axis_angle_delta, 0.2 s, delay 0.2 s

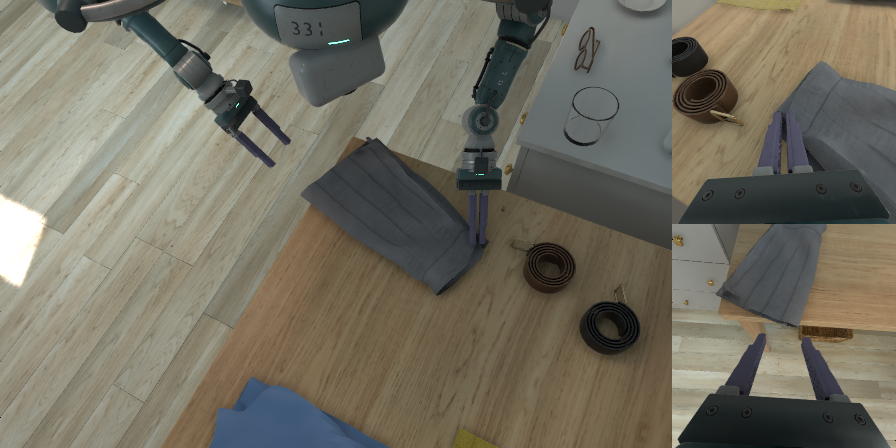R 98 -140 853, 27 58 -77, 91 -43 -1, 52. L 262 271 778, 76 1 -64, 1 -100 0, 6. Camera 749 123 1744, -47 -12 -88, -6 99 -11

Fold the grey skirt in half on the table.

right position: 0.0 0.0 0.0
left position: 0.0 0.0 0.0; rotation: 0.07 0.03 -1.00 0.2; gripper: 1.6
